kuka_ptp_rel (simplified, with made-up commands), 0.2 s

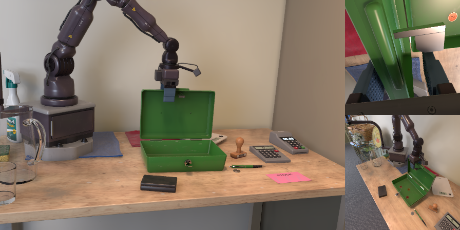R joints -7 27 36 109 -16 51 2, 300 237 220, -5 4 -100, 76 -65 -6, 52. Camera 1131 -852 466, -58 78 -22, 80 60 5

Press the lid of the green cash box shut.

PTP_REL {A1 6.60, A2 3.37, A3 0.35, A4 -3.60, A5 2.82, A6 1.97, A7 -8.92}
GRIP(60.1)
